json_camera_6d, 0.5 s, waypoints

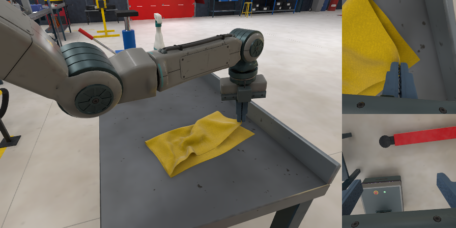R 427 236 -63, 1 86 52, 29 49 -82, 110. L 204 9 601, 16 82 55, 98 -6 -19, 2. Camera 1260, -1 -86 -52
{"right": {"position": [0.427, 0.236, -0.063], "rotation": [0.957, -0.161, 0.242, 0.291, 0.490, -0.822], "gripper": 0.110}, "left": {"position": [0.204, 0.009, 0.601], "rotation": [0.123, -0.571, 0.812, 0.980, -0.059, -0.190], "gripper": 0.002}}

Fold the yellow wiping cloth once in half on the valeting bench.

{"right": {"position": [0.428, 0.236, -0.063], "rotation": [0.957, -0.162, 0.242, 0.291, 0.491, -0.821], "gripper": 0.110}, "left": {"position": [0.242, 0.037, 0.611], "rotation": [0.164, -0.571, 0.805, 0.974, -0.034, -0.223], "gripper": 0.002}}
